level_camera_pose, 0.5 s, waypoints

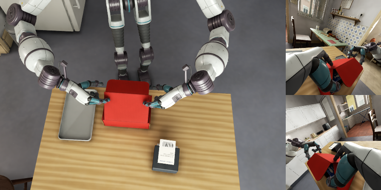R -184 1110 518, 77 54 33, 40 -1 -92, 45, tips 21 13 153, 22 102 155, 9 54 93. L 44 1108 500, -69 61 38, 49 1 87, 46, tips 21 -12 153, 21 -103 155, 8 -54 93. Camera 1295, 1 91 41, 100 -1 0
R454778379577554533540499408045t500500500i500500500m500500500 L511777375431561538549501587046t500500500i500500500m500500500

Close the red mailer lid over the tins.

R455775378571551549534536413044i499498499 L510774373440558555542464583046t500501500m500500501
